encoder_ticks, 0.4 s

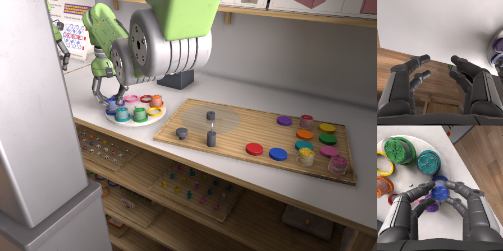R joints -59 27 25 50 135 127 53, 355 267 857, 0 0 -100, -79 62 0, 17, tips 19 -17 145, 18 17 145, -18 17 145, -18 -17 145. L joints 50 -27 89 49 57 -145 111, 328 496 935, 0 0 -100, 23 -97 0, 40, tips 18 28 147, 18 -28 147, -18 -28 146, -18 28 147. Torso joints 723. Base. Camera -256 -385 1277, 74 43 -52, 51 -86 1
1372,2353,2332,2617,3583,3492,2647,17,19,-17,145,18,17,145,-18,17,145,-18,-17,145,2618,1738,3060,2611,2698,404,3308,40,18,28,147,18,-28,147,-18,-28,146,-18,28,147,723,0,0,2048

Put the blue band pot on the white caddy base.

1372,2359,2307,2614,3606,3455,2668,3,18,-6,141,18,0,139,-18,-1,138,-18,0,138,2618,1737,3060,2611,2698,404,3307,40,18,29,147,18,-27,147,-18,-28,146,-18,29,147,723,0,0,2048
